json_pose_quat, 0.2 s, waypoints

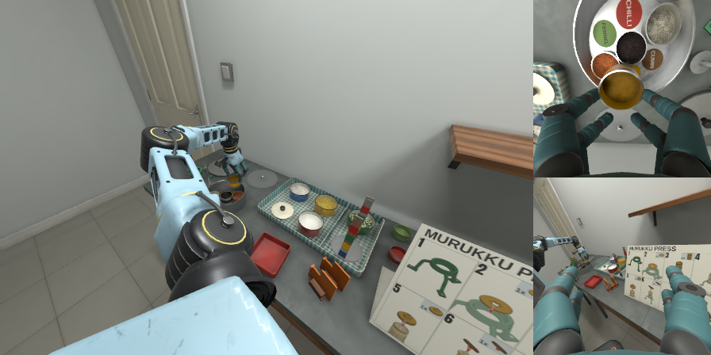R 359 -197 1148, 34 93 -15, 89 -37 -26, 112, tips 19 -66 131, 19 66 131, -19 66 131, -19 -66 131. L 228 746 925, 9 4 -99, -50 87 -1, 50, tips 18 32 131, 19 -34 131, -19 -20 129, -19 20 129. Base. Head 66 36. Camera 86 82 1400, 32 74 -59, 92 -40 0
{"right": {"position": [0.359, -0.197, 1.148], "rotation": [0.441, -0.673, -0.347, -0.482], "gripper": 0.112, "thumb": [0.019, -0.066, 0.131], "index": [0.019, 0.066, 0.131], "middle": [-0.019, 0.066, 0.131], "ring": [-0.019, -0.066, 0.131]}, "left": {"position": [0.228, 0.746, 0.925], "rotation": [0.051, -0.259, 0.965, 0.008], "gripper": 0.050, "thumb": [0.018, 0.032, 0.131], "index": [0.019, -0.034, 0.131], "middle": [-0.019, -0.020, 0.129], "ring": [-0.019, 0.020, 0.129]}, "base": [0.000, 0.000, 0.000], "head": [1.158, 0.632]}

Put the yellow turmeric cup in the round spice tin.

{"left": {"position": [0.222, 0.771, 0.920], "rotation": [0.049, -0.300, 0.953, 0.016], "gripper": 0.035, "thumb": [0.018, 0.026, 0.131], "index": [0.019, -0.024, 0.130], "middle": [-0.019, -0.023, 0.130], "ring": [-0.019, 0.023, 0.130]}, "head": [1.156, 0.632]}
